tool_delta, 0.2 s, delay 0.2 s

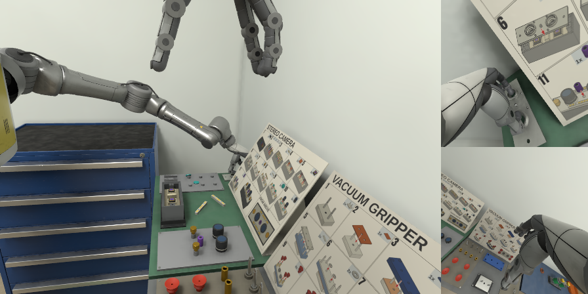R -10 11 341, 0 100 0, 98 0 19, 104, tips 9 -10 133, 25 112 135, 7 113 135, -11 113 131. L 112 496 1093, 0 100 0, -98 0 -20, 27, tips 15 -21 122, 17 -80 124, 7 -47 80, -11 -44 71. Base. Camera 509, 1 32 95, 100 -4 0

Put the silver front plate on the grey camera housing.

R500500500 L500500504500500500499t500500500i500500500m500500499r500500499 B500500500
